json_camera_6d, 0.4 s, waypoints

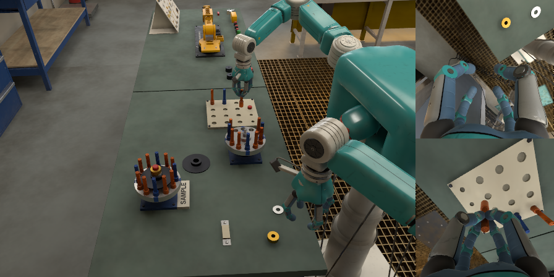R 141 -187 1468, 2 79 62, -35 -58 74, 5, tips 0 -8 123, 9 0 123, 0 10 124, -10 0 123. L 221 170 795, 1 78 62, -19 -61 77, 45, tips 0 29 123, 29 0 123, 0 -29 123, -29 0 123. Base. Camera 890, -2 -78 -62
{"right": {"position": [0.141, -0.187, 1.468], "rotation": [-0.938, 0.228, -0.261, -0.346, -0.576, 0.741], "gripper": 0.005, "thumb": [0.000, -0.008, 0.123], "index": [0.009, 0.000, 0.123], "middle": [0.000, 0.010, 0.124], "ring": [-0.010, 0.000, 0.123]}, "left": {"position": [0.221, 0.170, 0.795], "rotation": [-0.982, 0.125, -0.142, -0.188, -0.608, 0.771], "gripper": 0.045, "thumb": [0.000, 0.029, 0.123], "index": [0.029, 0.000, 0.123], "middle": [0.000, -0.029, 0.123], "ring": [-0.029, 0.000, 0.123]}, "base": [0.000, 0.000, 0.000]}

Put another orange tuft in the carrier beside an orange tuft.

{"right": {"position": [0.156, -0.128, 1.359], "rotation": [-0.971, 0.163, -0.177, -0.240, -0.595, 0.768], "gripper": 0.000, "thumb": [0.000, 0.009, 0.112], "index": [-0.013, 0.000, 0.106], "middle": [0.000, -0.016, 0.106], "ring": [0.013, 0.000, 0.106]}, "left": {"position": [0.221, 0.171, 0.796], "rotation": [-0.982, 0.125, -0.141, -0.188, -0.609, 0.771], "gripper": 0.045, "thumb": [0.000, 0.030, 0.124], "index": [0.029, 0.000, 0.124], "middle": [0.000, -0.029, 0.124], "ring": [-0.029, 0.000, 0.124]}, "base": [0.000, 0.000, 0.000]}
